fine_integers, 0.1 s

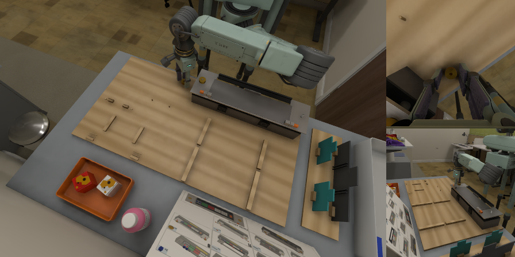R 439 -153 31, 0 -1 -100, -77 -64 0, 37. Base. Camera 920 -17 624, -42 -7 -90, -24 97 4
43936,-15267,3148,28407,-13294,38,3701,0,0,0

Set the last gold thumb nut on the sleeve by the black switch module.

43925,-15271,3170,28402,-13288,41,2102,5,3,1
